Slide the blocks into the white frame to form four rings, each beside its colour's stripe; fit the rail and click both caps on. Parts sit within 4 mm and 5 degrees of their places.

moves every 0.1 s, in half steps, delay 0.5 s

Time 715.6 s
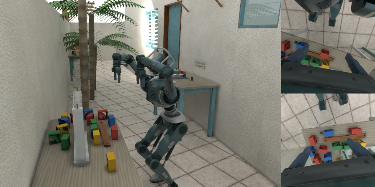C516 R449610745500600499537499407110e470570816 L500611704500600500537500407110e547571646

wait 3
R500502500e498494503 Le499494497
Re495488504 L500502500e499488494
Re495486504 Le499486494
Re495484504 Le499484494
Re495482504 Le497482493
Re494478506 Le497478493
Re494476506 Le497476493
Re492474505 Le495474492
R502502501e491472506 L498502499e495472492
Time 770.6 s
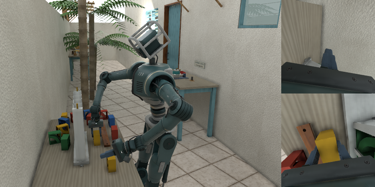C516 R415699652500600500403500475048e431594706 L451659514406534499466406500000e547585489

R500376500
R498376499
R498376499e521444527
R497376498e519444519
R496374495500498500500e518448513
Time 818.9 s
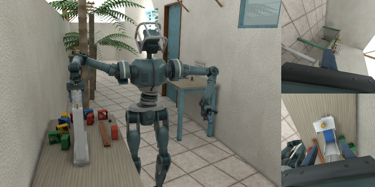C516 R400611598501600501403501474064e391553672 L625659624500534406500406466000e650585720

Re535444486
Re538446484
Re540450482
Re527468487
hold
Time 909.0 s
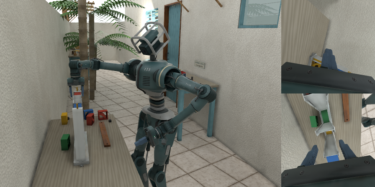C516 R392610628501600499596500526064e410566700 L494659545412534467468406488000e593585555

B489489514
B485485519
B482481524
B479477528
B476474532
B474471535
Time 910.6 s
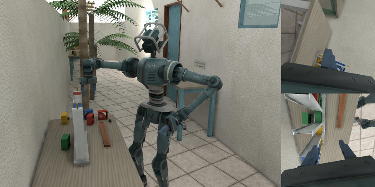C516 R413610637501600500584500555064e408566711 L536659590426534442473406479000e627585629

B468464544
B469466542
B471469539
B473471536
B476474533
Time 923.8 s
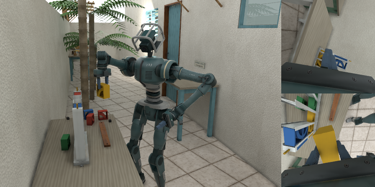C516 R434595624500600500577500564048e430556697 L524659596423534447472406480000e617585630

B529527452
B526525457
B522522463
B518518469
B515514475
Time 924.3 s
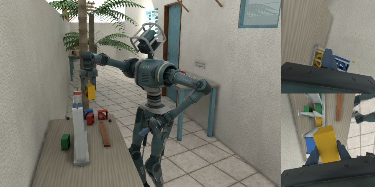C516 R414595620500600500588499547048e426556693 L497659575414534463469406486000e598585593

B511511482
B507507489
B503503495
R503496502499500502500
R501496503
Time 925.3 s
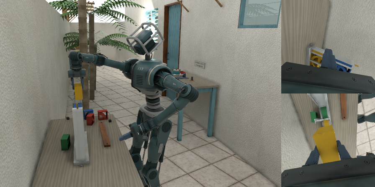C516 R397595620500600500595500531048e420556690 L470659562408534479467406492000e570585558

R473496528500508500500
R479496522
hold
hold
hold
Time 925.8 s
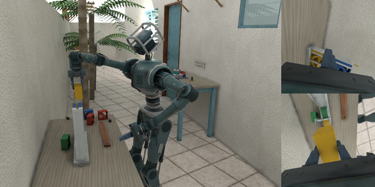C516 R396595621500600500595500530048e420556691 L470659561408534479467406492000e570585558

R502516501500502500500 L483494523
R503534502498502499500 L463486547
R501538503 L449482565
R500532500 L442478577
R503528499 L437476581499498502500
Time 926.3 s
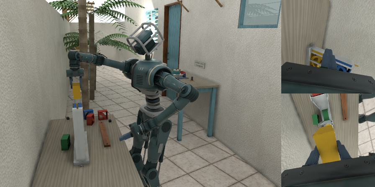C516 R393594624500600500596500528048e419556693 L470659561408534479467406492000e570585558

R503530499 L437476581
R502542501 L438478579499498502500
R502556501 L438478579e420566506
R502570501 L437478581499500502500e410564511
R502580501 L435476580e406562521
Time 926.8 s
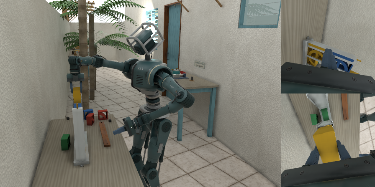C516 R393604624500600499596500527048e416561695 L456654579408534478467406492000e562597557

R502578501498500499500 L435480577499498502500e402560530
R502570501 L433480576
R504552500 L430482574499498502500
R503534499 L426484569
R504516500 L419488557
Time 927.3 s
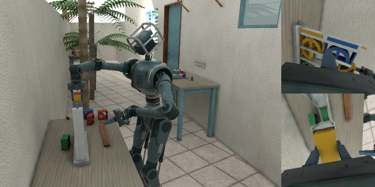C516 R393622624500600499596500526048e413569697 L439648601408533477468405492000e539615559

L416494546e417512549
L428502528501500503500e437502536
L446506511
L473504502500500500500
hold
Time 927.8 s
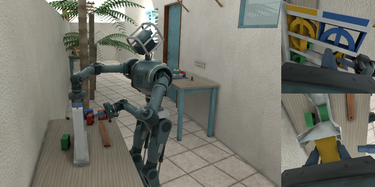C516 R393635624500600499597500526048e412575697 L418644620409532475469405492000e512628573

L501500498
hold
L498500499
L484502495
L469504490
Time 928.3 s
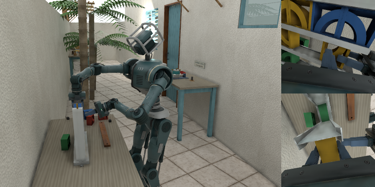C516 R393635624500600499597500526048e412576697 L405645624409531474470405492000e502628578

L463504488
L466502490
L482500495
hold
hold
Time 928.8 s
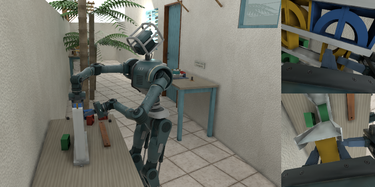C516 R393635624500600499597500526048e412576697 L402646622409531474470405492000e501627579

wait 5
R502496501
hold
hold
hold
R500496500
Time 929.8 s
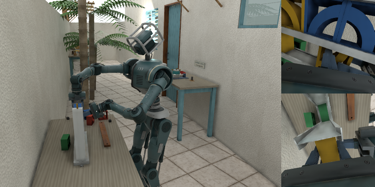C516 R393635624500600499597500526048e412576697 L397646621409531474470405492000e499627580

hold
hold
hold
R502498501500500500516
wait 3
R500496500 L501500503
R500474500 L502518501
R503446499 L502544501
R502418501 L500564500
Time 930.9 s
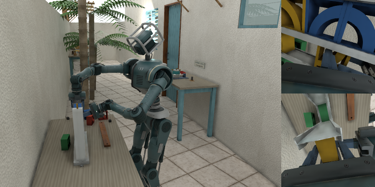C516 R393635624500600499596500526064e412576697 L397646621409532474469405492000e499627580

R499406502 L500574500
R497422512 L500580500e508524521
R490446531 L500580500e505522522
R477468566 L499568502e503520521
R469482597 L500554500e503516518
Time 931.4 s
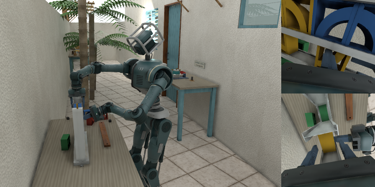C516 R393624624500600499596500526064e413570697 L397655621409531474470405492000e500630582

R465488615500498500500 L500540500e502510515
R463492621500496500500 L500528500e501508513
R462496623503496499500 L500524500e498508511
R462496623503496499500 L504520500
R462494623501494498500 L520506506
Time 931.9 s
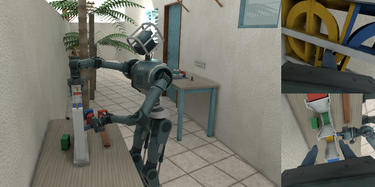C516 R389610637500600498596500526064e409563710 L397675621409531474470405492000e502636588

R461494622500494500500 L539494506
R461494622502496501500 L554484497
R463494621503496499500 L565480480
R463500621501494498500 L579478453
R462508620500494500500 L587476430e580464426
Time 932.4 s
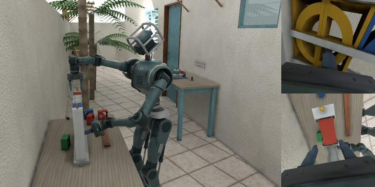C516 R378608671501600499595500531064e408564740 L399681622408531474470405492000e503638589

R462522616502496501500 L588476421501502498500e584450423
R466538609502496501500 L586476417e589444431
R469560597502496501500 L585478414501502498500e592438440
R474578583503496499500 L582476415e593430447
R481598564501496498500 L582476415500502500500e591424458
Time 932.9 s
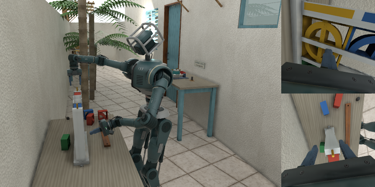C516 R368608702501600499594500535064e412567759 L416676615409531474470405492000e515637580

R487612546500494500500 L584478416501502498500
R492620528 L585478414
R496624517499496502500 L585476414500502500500
R498626506500494500500e493530489 L581478417
R500626500502496501500e486530477 L575480422499500497500
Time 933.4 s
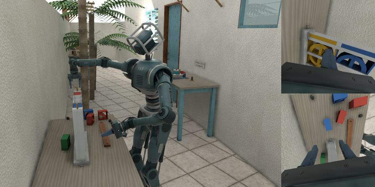C516 R359627730501600500592499539064e420575774 L442668589408533477468406492000e545616560

R501624498501496503500 L560484439
R503618499 L542490460500500500500
R500592500 L520496480
R500560500500500500500
R501530498
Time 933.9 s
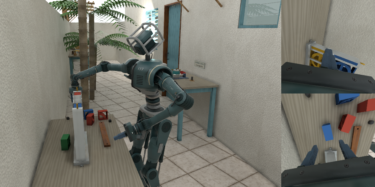C516 R358661734501600500590499543064e418584772 L465662567409534478467406492000e566591557

hold
hold
hold
hold
hold
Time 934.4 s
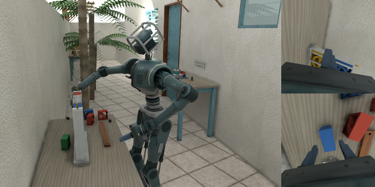C516 R358683734500600500590500544064e416593766 L471660561409534479467406492000e570586558

L498500499
hold
L498500499
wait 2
R497526501500502500500
R496550502
R498554503500502500500
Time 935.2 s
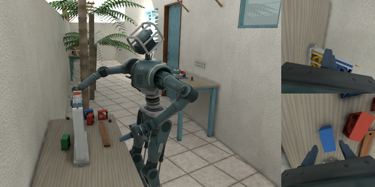C516 R358683734500600500590500544064e416593766 L471661561409534479467406492000e569586558

R499546502
R500540500
R500534500500500500460
R500520500500500500460
R500506500500500500460
R500500500500500500460
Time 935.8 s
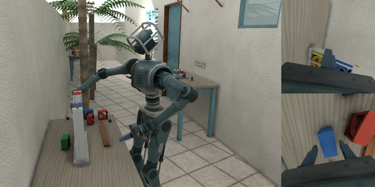C516 R357693735500600500590500543064e415599761 L470661561409534479467406492000e569586558

R500500500500500500490
R500500500500500500490
R500500500500500500490
hold
hold
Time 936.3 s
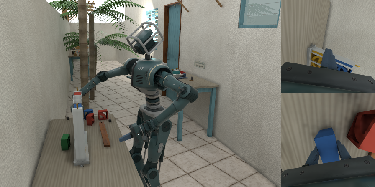C516 R357699735500600500590500543048e415602759 L470660561409534479467406492000e569586558

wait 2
R500476500
R500450500
R498416499
R498390499
R498374499
R498372499499498502500e511440538
R497372498498488503500e519448538
R497370498497476505500e521460534
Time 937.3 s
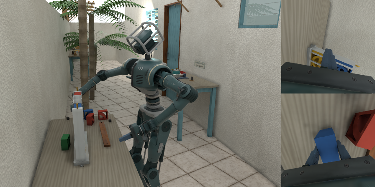C516 R357692735500600500590499543048e416596764 L470661561409534479467406492000e569586558

R497370498495462511500e524464537
R495370497495450516500
R495372497495440518500
R493370496497436519500
R496372491502434520500
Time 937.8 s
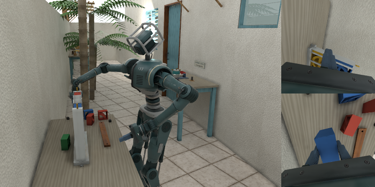C516 R357658735498600499587502549048e420582775 L470661561409534479466406492000e570586558

R500374486504434519500
R504378472507434519500
R510384454508434517500e491468485
R516400434509436515500e484466476
R523418420512440515500e476464463
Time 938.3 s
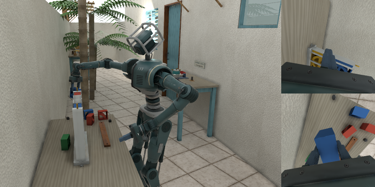C516 R356623734485598492549515586048e426575782 L470660561409534479467406492000e570586558

R528442404514438511500
R534462391515436510500
R538480384517436506500
R539496383518436505500
R540506381518434502500
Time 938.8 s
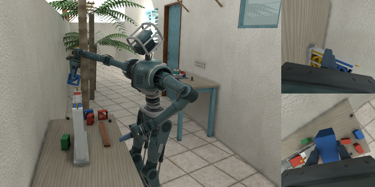C516 R359592722475596486487511599048e423567776 L470660561409534478467406492000e570586558

R540510381520434498500e472478414
R541512384519434496500e476478404
R541510384518434495500
R542512385517434492500
R542512385516434489500
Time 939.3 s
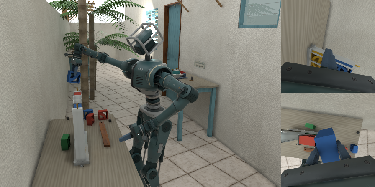C516 R369586691477596488432493573048e413561758 L470661561409534478467406492000e570586558

R541512384513438487500
R541510384510444488500
R541510386508458491500
R538508392504472493500
R529506414502484497500
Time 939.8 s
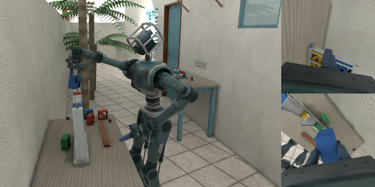C516 R381590659489599494402490515048e409557727 L470660561409534478467406492000e570586558

R519504441
R508500472
R502498494
R499496502500500500500
hold
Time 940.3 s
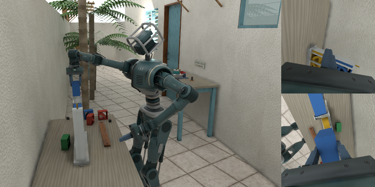C516 R392594628501600500403500474048e417558694 L470661561409534478467406492000e570586558

hold
R501516503
R498536506497500501500
R497540505
R501532503
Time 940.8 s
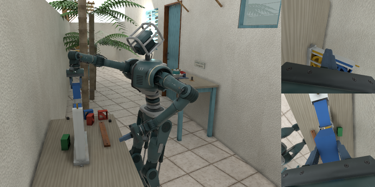C516 R393594622500600500404500473048e419558690 L470661561409534479467406492000e570586558

R503528499
R503532499
R502548501
R501564503498502499500
R502576501
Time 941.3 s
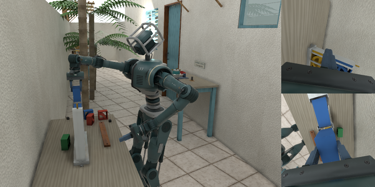C516 R393602623500600499404500473048e416562694 L470661561409534479467406492000e570586558

R502584501500500500500
R502588501
R502586501
R502580501
R503572499
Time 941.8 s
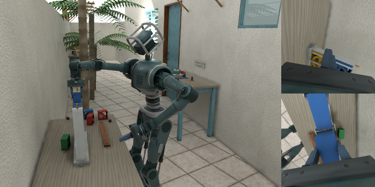C516 R393616623500600498404500474048e413570696 L470661561409534479467406492000e570586558

R503554499
R502536501500498500516
R502518501
hold
hold
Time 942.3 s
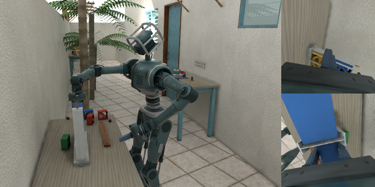C516 R393640623500600498404500474048e413582696 L470661561409534479467406492000e570586558

R500500500
hold
hold
R500474500
R500444500
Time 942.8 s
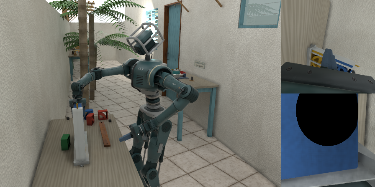C516 R393647623500600498404499473064e413585696 L471660561409534478467406492000e570586558

R498412499
R498392499
R500380500
R499378502500502500500
R496384514
R496398528500504500500
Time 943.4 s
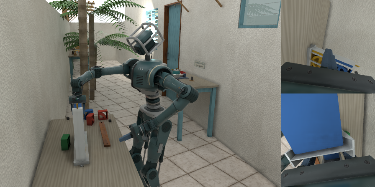C516 R393636623500600498404499473064e413579696 L470661561409534479467406492000e570586558

R493424552500506500500
R488454575501508498500
R484482599501514498500e474486597
R484500615502520501500
R484512622500524500500
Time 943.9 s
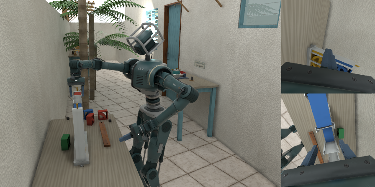C516 R393604626500600498403499475064e414563698 L471661561409534479467406492000e570586558

R483518624501528498500
R484520622501528498500
R484522622501528498500
R484522622503528499500
R484522622503528499500
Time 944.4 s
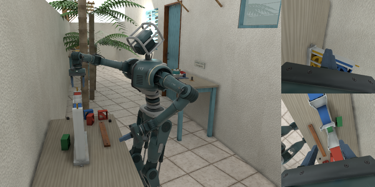C516 R389599653499600498401499490064e408561725 L470660561408534479467406492000e570586558

R483522620501528498500
R483524620501526498500
R483524620502526501500
R483522620502528501500
R483522620501528498500
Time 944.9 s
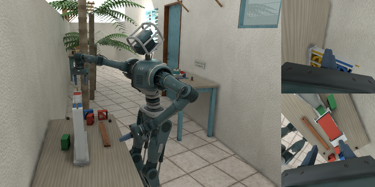C516 R384604687499600499401499517064e411567756 L470661561409534479467406492000e570586558

R483522620501528498500
R483522620502528501500
R483524620502526501500
R483528620501526498500
R483536617501528498500
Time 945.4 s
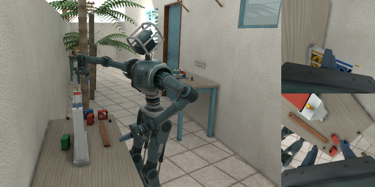C516 R379611721500600499409500542064e424573779 L471660561409534479467406492000e570586558

R484548611502528501500
R486560605502526501500
R489576592500526500500
R490592579500528500500
R491604563500528500500
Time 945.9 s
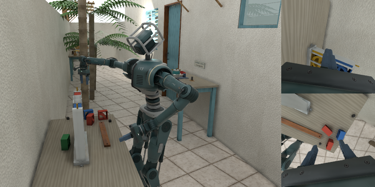C516 R374619754500600499423501564064e438578792 L470660561409534479467406492000e570586558

R494612546502526501500
R498616529502522501500
R499620516500520500500
R500620507500516500500
R501614503500510500500e462518474
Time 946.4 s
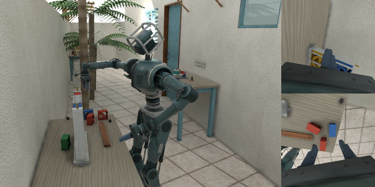C516 R371642778501600499443501582064e443580796 L471660561409534479467406492000e570586558

R502590501e465514473
R498558499501502503500
R500530500
hold
hold
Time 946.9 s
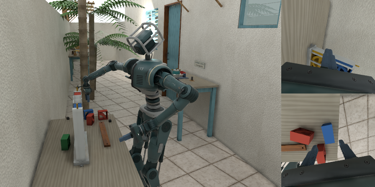C516 R370675783501600500458501591064e436584791 L470661561409534479467406492000e570586558

hold
R500526500
R501552503500502500500
R501556503
R499548502
R500542500
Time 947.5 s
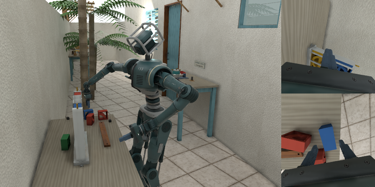C516 R370683783500600500459500591064e432586788 L470660561409534479467406492000e570586558

R502534501500500500460
R502520501500500500460
R500506500500500500460
R500500500500500500460
R500500500500500500490
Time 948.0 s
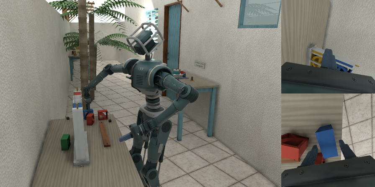C516 R370695783500600500460500591064e427593782 L470660561409534479467406492000e570586558

R500500500500500500490
R500500500500500500490
hold
hold
hold
